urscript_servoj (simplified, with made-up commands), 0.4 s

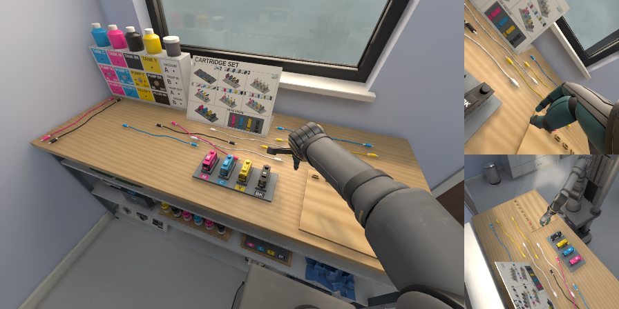R joints -20 -5 7 114 -32 44 47, 451 130 109, 1 -9 -100, 100 -8 1, 4, tips 13 28 105, 13 51 106, 5 37 63. Torso joints 380. Base. Camera 15 188 553, 65 25 -72, 36 -93 0
servoj([-0.3430, -0.0856, 0.1143, 1.9839, -0.5533, 0.7666, 0.8248])
rq_move(244)
set_thumb([0.013, 0.028, 0.105])
set_index([0.013, 0.051, 0.106])
set_middle([0.005, 0.037, 0.063])
set_torso([0.380])
set_base([0.000, 0.000, 0.0000])

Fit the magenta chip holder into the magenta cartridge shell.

servoj([-0.1890, -0.0085, -0.1360, 1.9638, -0.1862, 0.5574, 0.2714])
set_thumb([0.013, 0.027, 0.105])
set_middle([0.005, 0.037, 0.062])
